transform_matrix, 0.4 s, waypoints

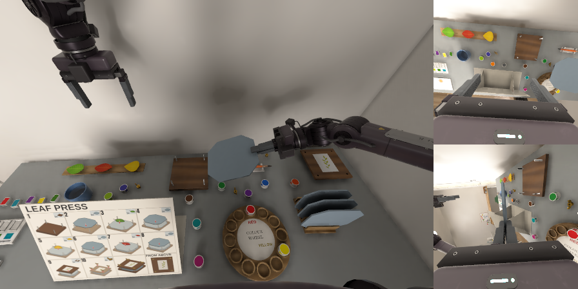R 489 -154 288, 1 93 -36, -1 -36 -93, 4. L 541 264 459, 0 0 -100, 0 -100 0, 110. Base. Camera 139 -5 711, 67 -4 -74, -6 -100 0
right matrix: 1.000 -0.010 0.010 0.489 -0.013 -0.362 0.932 -0.154 -0.006 -0.932 -0.362 0.288; gripper: 0.004
left matrix: 1.000 0.000 -0.004 0.541 0.000 -1.000 0.001 0.264 -0.004 -0.001 -1.000 0.459; gripper: 0.110
base: 0.000 0.000 0.000

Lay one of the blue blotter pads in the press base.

right matrix: 1.000 -0.008 0.011 0.487 -0.013 -0.360 0.933 -0.153 -0.004 -0.933 -0.360 0.289; gripper: 0.000
left matrix: 1.000 0.000 -0.003 0.540 0.000 -1.000 0.002 0.264 -0.003 -0.002 -1.000 0.460
base: 0.037 0.010 0.003
